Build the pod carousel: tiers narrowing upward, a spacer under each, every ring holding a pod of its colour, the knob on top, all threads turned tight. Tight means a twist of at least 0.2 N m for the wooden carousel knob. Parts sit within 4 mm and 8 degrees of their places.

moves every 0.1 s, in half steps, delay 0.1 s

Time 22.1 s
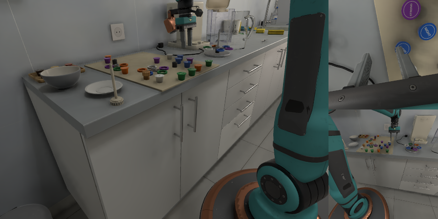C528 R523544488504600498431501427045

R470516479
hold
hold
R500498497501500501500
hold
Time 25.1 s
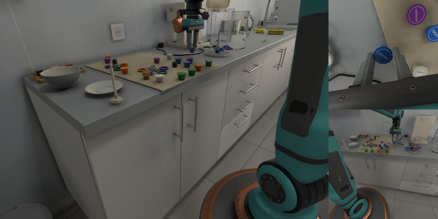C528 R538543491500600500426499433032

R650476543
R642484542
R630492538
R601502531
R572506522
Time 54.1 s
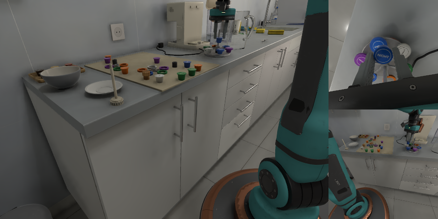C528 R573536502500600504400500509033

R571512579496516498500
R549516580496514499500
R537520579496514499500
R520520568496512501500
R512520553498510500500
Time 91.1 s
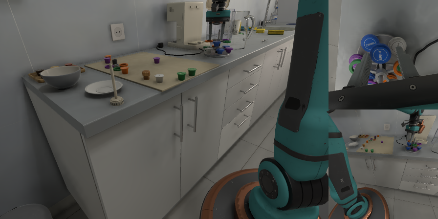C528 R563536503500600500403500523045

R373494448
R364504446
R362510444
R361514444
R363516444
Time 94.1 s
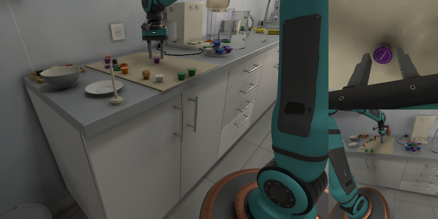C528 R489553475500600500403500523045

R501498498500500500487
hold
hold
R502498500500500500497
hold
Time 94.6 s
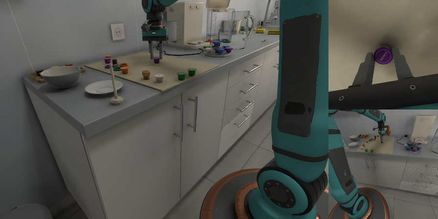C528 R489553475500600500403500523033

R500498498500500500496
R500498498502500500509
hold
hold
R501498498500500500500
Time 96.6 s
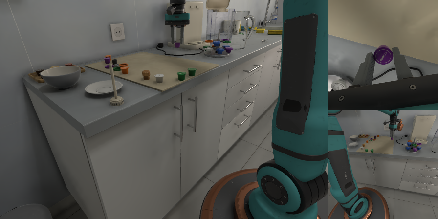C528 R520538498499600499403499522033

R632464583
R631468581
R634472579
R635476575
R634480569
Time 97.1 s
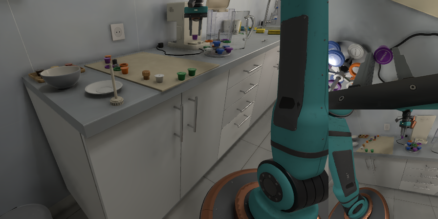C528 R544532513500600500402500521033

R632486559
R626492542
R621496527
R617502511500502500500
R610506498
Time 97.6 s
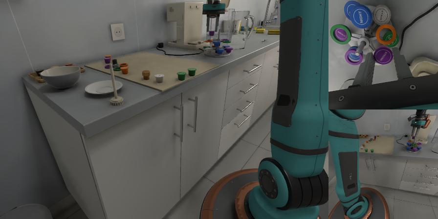C528 R568530523500600500402500521033

R590510491500504500500
R565512487
R536508488
R519504492
hold
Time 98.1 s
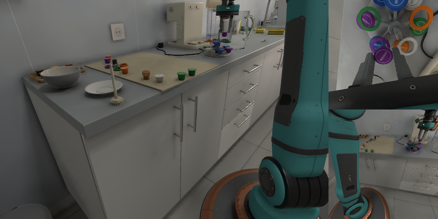C528 R583532522500600500403500523033

hold
hold
R500506498
R500516498
R500532498
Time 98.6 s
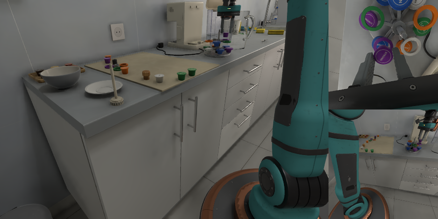C528 R583533522500600500403500523033

R501540496
R501538496
R501528496502500500512
R500516498
R500506498
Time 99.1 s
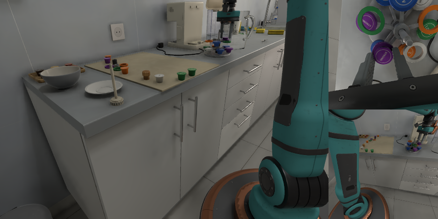C528 R583540522500600500403500523045

hold
hold
hold
R497486497
R490474494
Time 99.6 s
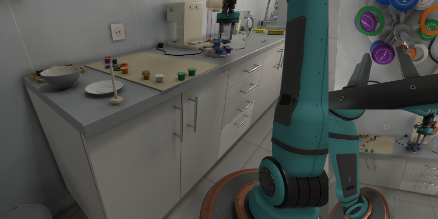C528 R583541522500600500403500523045

R467460483500502500500
R440454465500504500500
R417458436
R407466407500504500500
R406478381
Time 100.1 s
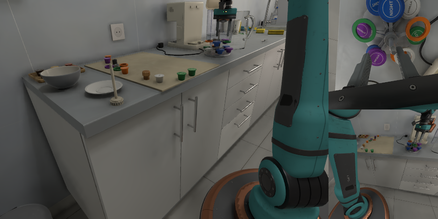C528 R574535517500600500403500525045

R414490367
R420498360
R425504356
R427510356
R427514356
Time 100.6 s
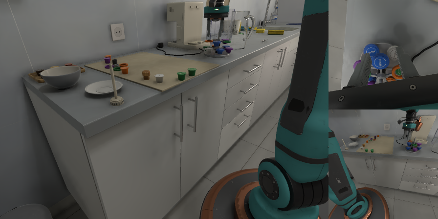C528 R559533493501600500403500525045

R429516355
R427518356
R429520355500498500500
R427522356
R429522355
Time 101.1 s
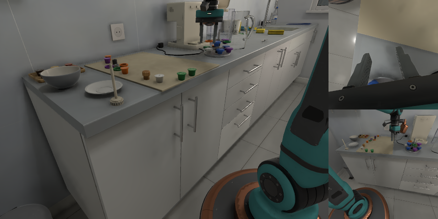C528 R545537466501600500403501525045

R428524355499498502500
R430524355499498502500
R431526357
R436526366
R441528379
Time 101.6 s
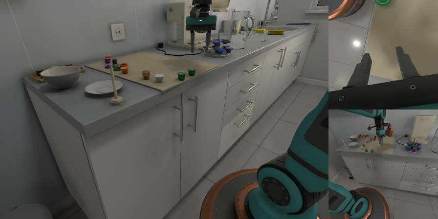C528 R531542439501600500403500524045

R454526406
R467522434498498500500
R482514461
hold
R498502492
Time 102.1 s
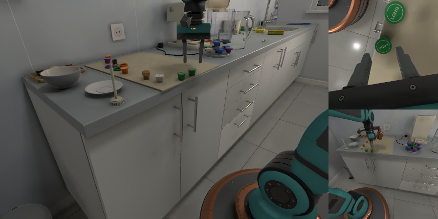C528 R524547424501600500403501523045

hold
hold
hold
R502506500
R502514501
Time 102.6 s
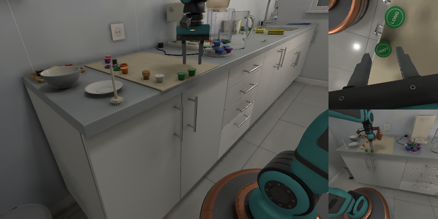C528 R524547424500600500403500523045

R502528501
R502534500
R502532500
R502522500
hold
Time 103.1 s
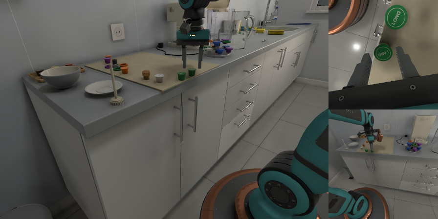C528 R524552424500600500403501523045

hold
R500500498
R500498498502500501486
R500500498
hold
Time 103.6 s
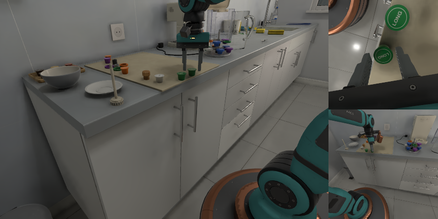C528 R524553424500600500403500523032

R502500500500500500500
hold
hold
R504488501
R508476506
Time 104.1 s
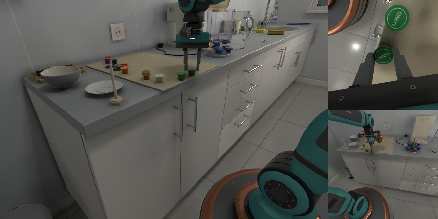C528 R524553424500600500403500523032

R523460527
R539452552
R560450582
R576452603
R585456616
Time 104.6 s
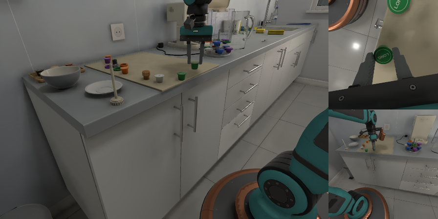C528 R529546432500600500403500523032

R590460621
R593462624
R593466624
R593468626
R593468624
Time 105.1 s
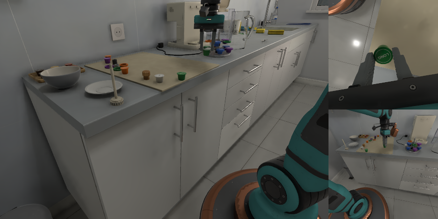C528 R546539455499600500403500523032

R591470626
R591470626
R591472626
R591472626
R590476627
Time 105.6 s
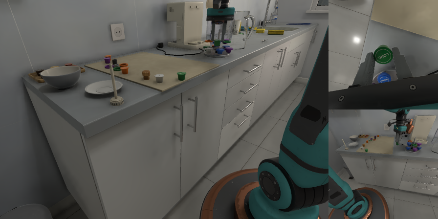C528 R563534479500600500403500523032

R588480627
R580488621
R569494611
R553502586
R537506559
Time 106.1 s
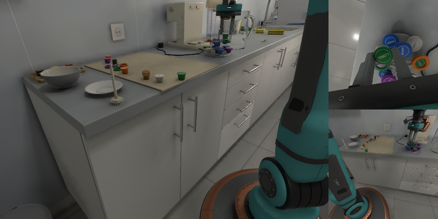C528 R578532502500600500403500523032

R520506532
hold
R505500503
hold
hold
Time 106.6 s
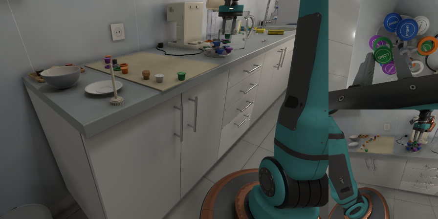C528 R581533508500600500403500523032

hold
R499506496
R499516496
R501530496
R501540496
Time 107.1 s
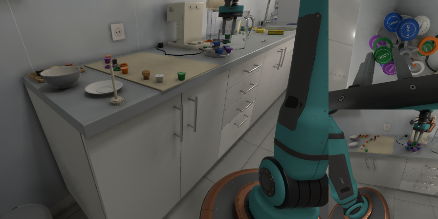C528 R581534508500600500403500523032

R501538496
R499528496500500500512
R500516498
hold
hold
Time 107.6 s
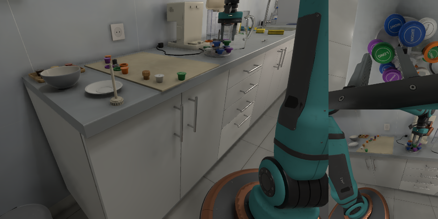C528 R581540508500600500403500523044

hold
hold
R499486496
R492474492
R468462477
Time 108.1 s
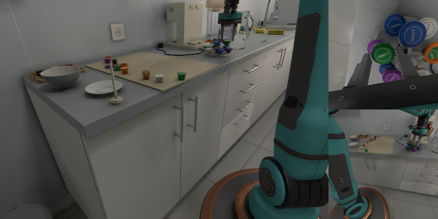C528 R581540508500600500403500523044

R437456459
R406462440
R382472425
R370484418
R363494417
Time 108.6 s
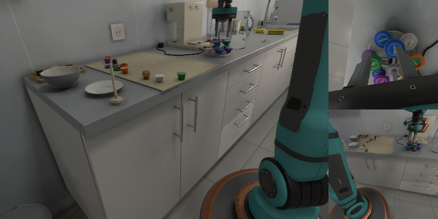C528 R567534500500600500403500523044

R361500416
R359504418
R359508416
R359510416
R359512416
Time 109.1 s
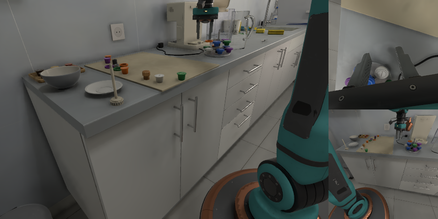C528 R541535485501600500403501523044

R359512416
R358512418
R358512418
R358512418
R359512418
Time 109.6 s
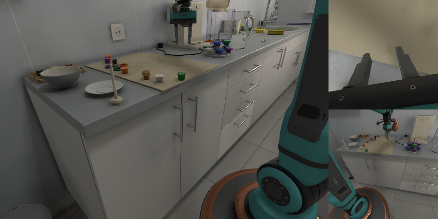C528 R515537470501600500403501523044

R359514416
R359514418
R358516418
R358516418
R358518418
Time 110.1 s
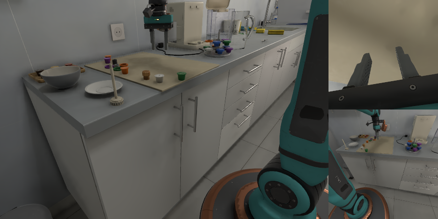C528 R489540455501600500403501523044

R360520420
R369522424
R381526431
R409524445
R436522462
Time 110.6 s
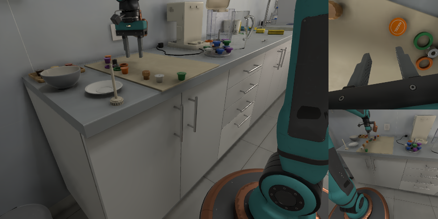C528 R464544441501600500403501523044

R464514478
hold
R495502495
hold
hold
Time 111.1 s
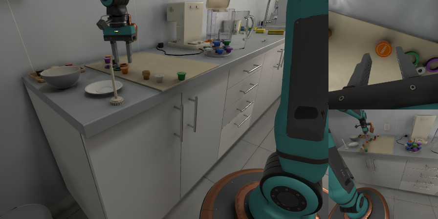C528 R457547437500600500403500523044

hold
hold
hold
R502498501
hold
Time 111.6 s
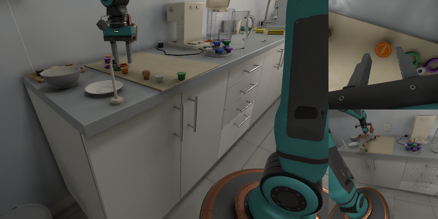C528 R457547437500600500403500523044

hold
R502506501
R502514501
R502526501
R502532501
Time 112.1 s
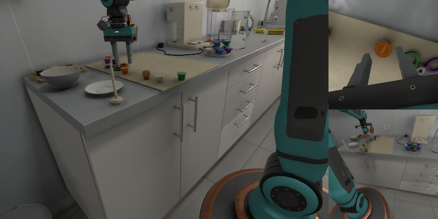C528 R457548437500600500403500523044

R502530500
R502522500
hold
hold
hold
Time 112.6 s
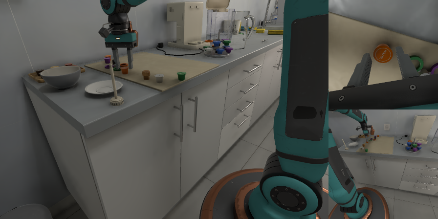C528 R458553438500600500403500523044

R501498498500500500487
hold
hold
hold
hold
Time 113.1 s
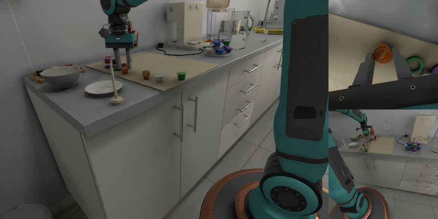C528 R458553437500600500403500523033

hold
R505488503
R510474508
R533460525
R560452543
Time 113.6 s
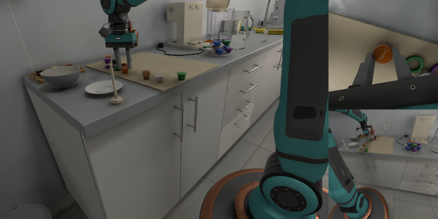C528 R458552438500600500403500523033

R587454566
R608458584
R620462593
R625466596
R628470597
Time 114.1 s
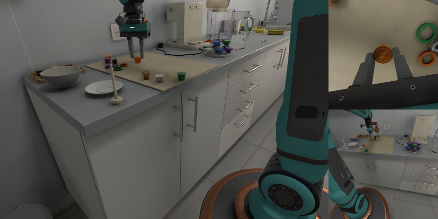C528 R475544451500600500403500523033

R628472597
R628474599
R628474599
R630474599
R630476597
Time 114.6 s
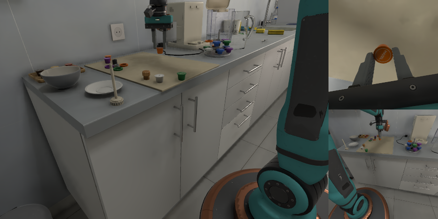C528 R498539470500600499403500523033

R630476597
R628476597
R628478599
R628478599
R628478599
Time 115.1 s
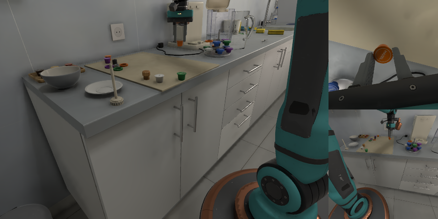C528 R522535488500600499403500523033

R628478599
R628480599
R628484597
R622488590
R610494583
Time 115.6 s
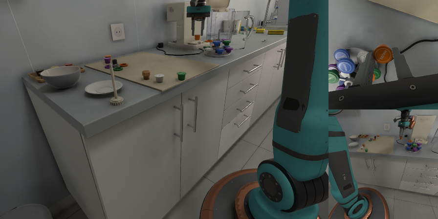C528 R546532507500600499403500523033

R587500564
R560506545
R534506523
hold
hold
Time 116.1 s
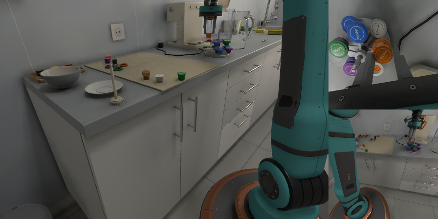C528 R560533518500600500403500523033

hold
hold
hold
hold
R499496496
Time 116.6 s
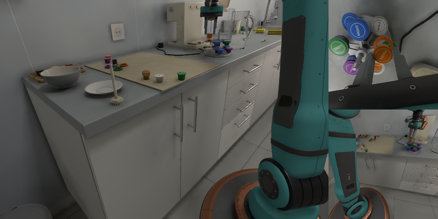C528 R560533518500600500403500523033

hold
hold
R499506496
R499516496
R499530496
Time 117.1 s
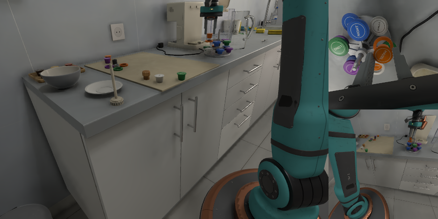C528 R560533518500600500403500523033

R499538496
R500536498
R500528498500500500512
hold
hold
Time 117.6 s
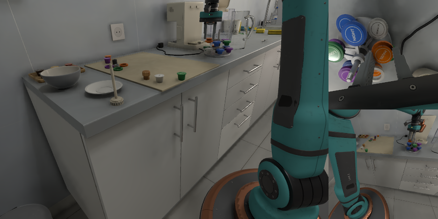C528 R560540518500600500403500523045

hold
R501498498
hold
hold
hold
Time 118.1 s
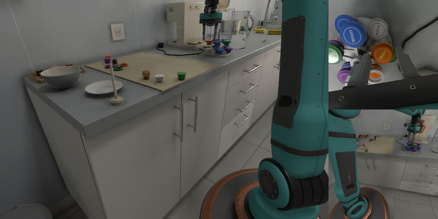C528 R560540518500600500403500523045

R499486494
R495474487
R479464464
R463462437
R445472406
